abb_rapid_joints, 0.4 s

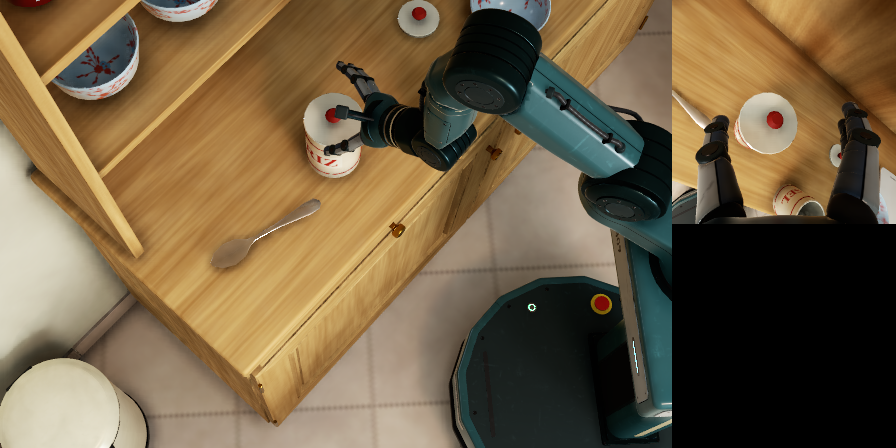R joints 37 -12 48 133 17 -52 53, 512 -297 1084, 58 -52 -63, -25 -85 47, 106, tips 0 -63 122, 10 62 123, -10 62 123. Torso joints 904. Camera 548 343 2408, -2 -33 -94, -100 5 0
MoveAbsJ [36.7,-12.0,47.7,132.9,17.1,-51.6,52.8], vmax, fine, tool0;
g_MoveTo 105.9;
Set_thumb [0.0,-63.4,122.3];
Set_index [9.7,62.4,123.3];
Set_middle [-9.7,62.4,123.3];
Set_torso [904.1];

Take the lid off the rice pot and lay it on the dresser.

MoveAbsJ [48.0,-25.7,49.9,136.0,12.3,-57.4,69.3], vmax, fine, tool0;
Set_torso [902.7];
